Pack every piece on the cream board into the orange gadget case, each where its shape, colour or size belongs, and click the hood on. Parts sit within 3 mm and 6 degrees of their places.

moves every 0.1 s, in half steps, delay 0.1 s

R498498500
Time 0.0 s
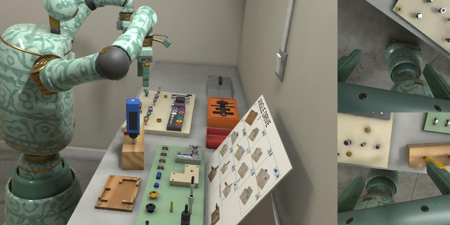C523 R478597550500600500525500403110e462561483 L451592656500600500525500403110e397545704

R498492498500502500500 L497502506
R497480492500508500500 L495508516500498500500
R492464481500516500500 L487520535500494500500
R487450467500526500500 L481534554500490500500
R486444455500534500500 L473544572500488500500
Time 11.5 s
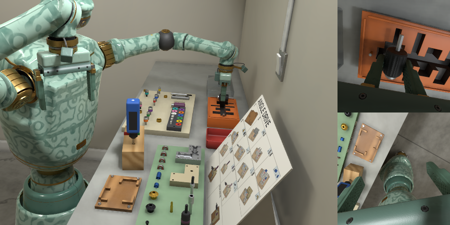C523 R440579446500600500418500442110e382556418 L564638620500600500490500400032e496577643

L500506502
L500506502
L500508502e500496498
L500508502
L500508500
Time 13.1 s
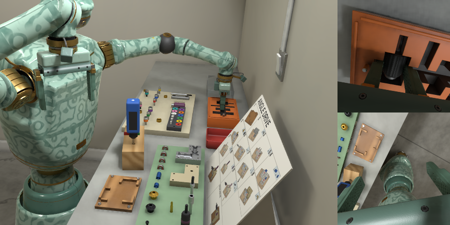C523 R440579446500600500418500442110e382556418 L564650621500600501491501400032e497581642

L498500500
hold
L498492500
L498478500
L498456500
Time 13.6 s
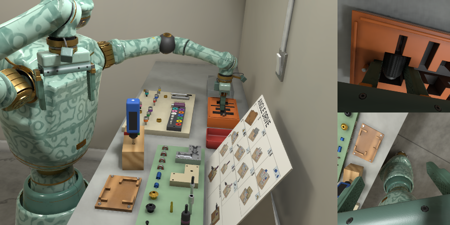C523 R440579446500600500418500442110e382556418 L564649620500600502491502400036e497580642

L498434502
L492424501498500500500
L482426500
L462444497
L440468495
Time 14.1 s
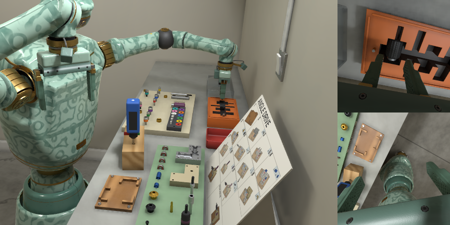C523 R440579446500600500418500442110e382556418 L563634620500600501491501400036e494575645

L416490492500502502496
L400500491
L390504490
L386504490
L388504490500502502500
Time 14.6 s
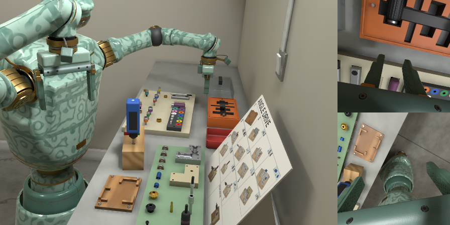C523 R440579446500600500418500442110e382556418 L542630618501600500490501400032e482576659

L393504488
L405510489
L424520493
L448526495
L472528497
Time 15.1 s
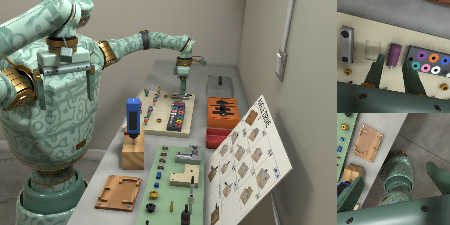C523 R440579446500600500418500442110e382556418 L515633615501600500490500401032e468585670

L488522497
L496514500
L498506500
L500502502
hold
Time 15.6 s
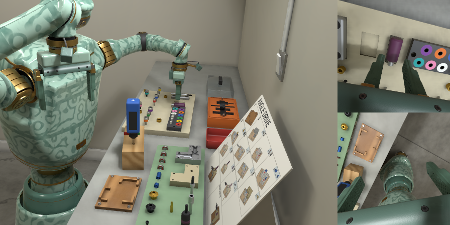C523 R440579446500600500418500442110e382556418 L513637614500600500490500401032e468586670

hold
hold
L500510500502502500500
L502524500
L502538500
L500544500
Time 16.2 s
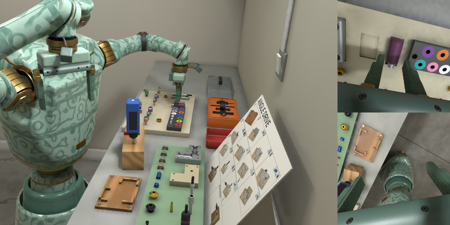C523 R440579446500600500418500442110e382556418 L514640614499600501489501401032e468586670

L500538500
L498524500
L498512500
L500506500
hold
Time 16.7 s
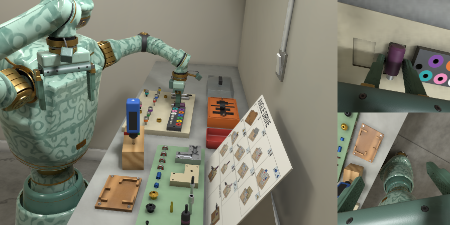C523 R440579446500600500418500442110e382556418 L513648615499600501489501401032e469587670

hold
hold
L498498500500500500467
hold
hold
hold
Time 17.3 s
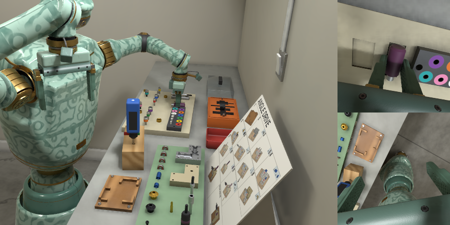C523 R440579446500600500418500442110e382556418 L513648614499600501489501401024e469587670

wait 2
L500486500
L500468500
L502442500
L508426499
L533432491
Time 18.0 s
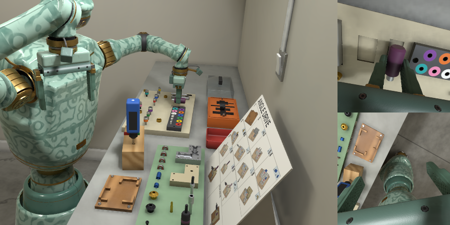C523 R440579446500600500418500442110e382556418 L514640614500600501489501401024e468586670

L562452482
L587478474e563456451
L599496471500498500500e567460444
L607506472e568466434
L609510470e567476426
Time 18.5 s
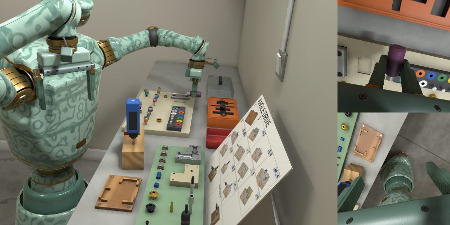C523 R440579446500600500418500442110e382556418 L533632609498600501489501401024e481577661

L607506470
L601508473
L586516478500498498500
L566526482
L539530490
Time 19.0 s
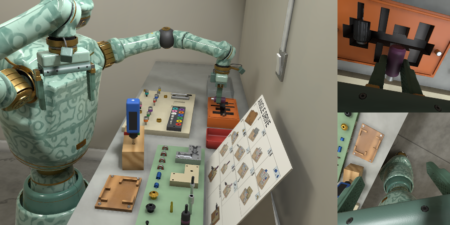C523 R440579446500600500418500442110e382556418 L560636602497600501490501400024e499575638

L518528496
L504520500
L500510502
hold
hold
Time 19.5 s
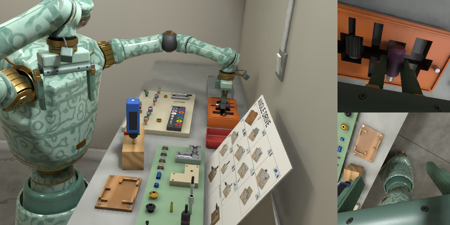C523 R440579446500600500418500442110e382556418 L562641602499600502490501400024e500577636

hold
L502502502498500498500
L504504502
L502508500
L500510500
L498518500
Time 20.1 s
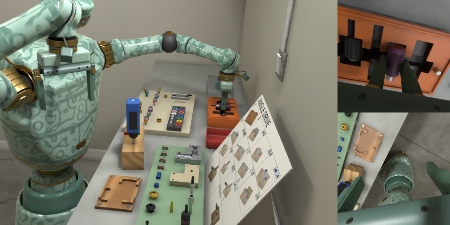C523 R440579446500600500418500442110e382556418 L563642602499600501490501400024e500578636

L498526502
L498526502
L500520500
L500512500
L500506500
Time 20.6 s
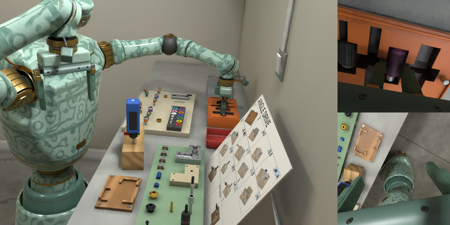C523 R440579446500600500418500442110e382556418 L563649602499600501490501400024e501581636

hold
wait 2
L498498500500498500510
L498498500500498500505
hold
hold
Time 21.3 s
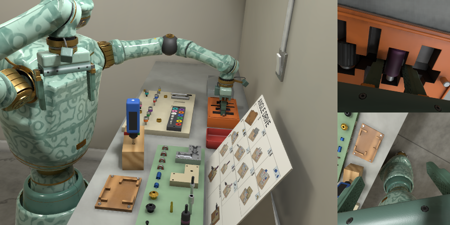C523 R440579446500600500418500442110e382556418 L563649602500600501491501400029e500581636

L500492500
L500480500
L498460500
L498438502500502500500
L493426505
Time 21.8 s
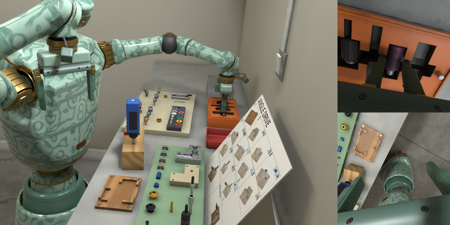C523 R440579446500600500418500442110e382556418 L563641602500600501491501400029e500578636

L485428513e487462515
L472448526e475470534
L454472542e467492555
L439492557500500500506e455508574
L425500570e442516587
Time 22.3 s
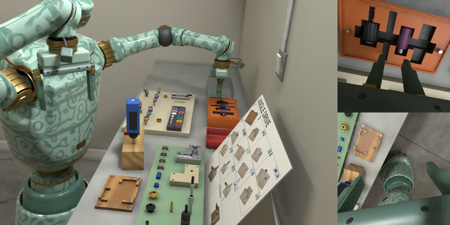C523 R440579446500600500418500442110e382556418 L554630610500600501490501400029e492573648

L419502575500502502500
L417502575
L417504575
L419504575
L419504573
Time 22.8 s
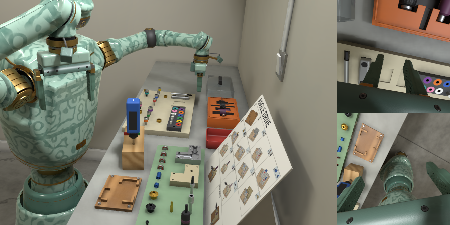C523 R440579446500600500418500442110e382556418 L533630628500600500489500401035e472582668

L423504569
L434510560
L447520549
L465526533502502500500
L480528518e475524506
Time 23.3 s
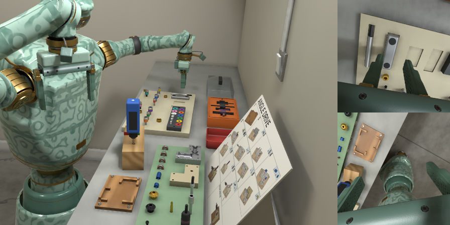C523 R440579446500600500418500442110e382556418 L517634642500600500489500401035e455593676

L491522505
L498514502
hold
hold
hold
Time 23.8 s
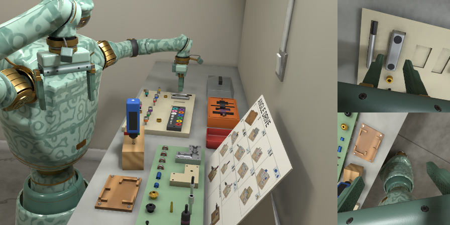C523 R440579446500600500418500442110e382556418 L516637643500600501489501401035e454595676

L500510500
L500524498500498500500
L500538498
L498546500
L498538500498500500500
L500524500
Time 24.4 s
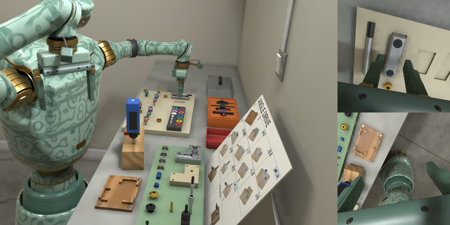C523 R440579446500600500418500442110e382556418 L516645643500600501489501401035e453596676

L500512500
L500506500
L498502500
hold
L498498500500500500465
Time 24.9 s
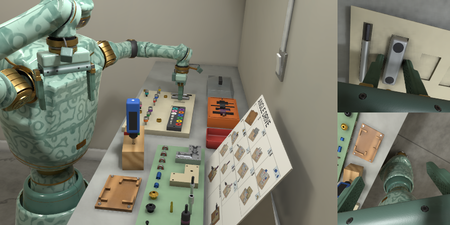C523 R440579446500600500418500442110e382556418 L516648643500600500489500401035e453597676

hold
L500500500
hold
hold
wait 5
L500488500e502506498
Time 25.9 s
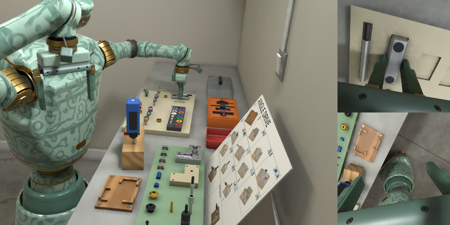C523 R440579446500600500418500442110e382556418 L516648643500600500489500401025e453597676

L500472500
L500446498
L505428492
L518430476
L536446457
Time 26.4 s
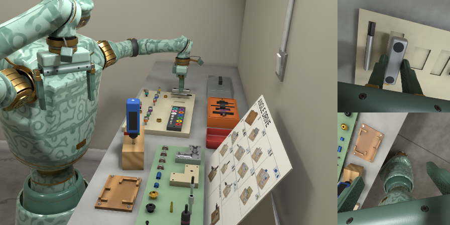C523 R440579446500600500418500442110e382556418 L518635641500600500489500401025e456593675

L552472438
L563490425
L566502420
L570504418500498498500
L570504418e580454435
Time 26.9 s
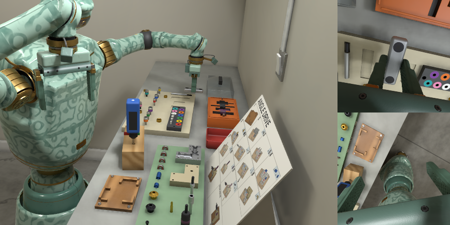C523 R440579446500600500418500442110e382556418 L535632622499600501490501400025e477580664

L570504418e575458429
L570502416e570466420
L570504418
L568504420
L563506427
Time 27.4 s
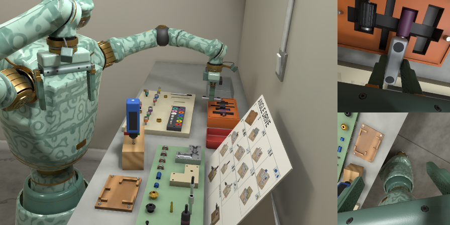C523 R440579446500600500418500442110e382556418 L553634601499600501490501400025e495573643

L552514440500498498500
L538524455
L522526474
L509524489
L502516500
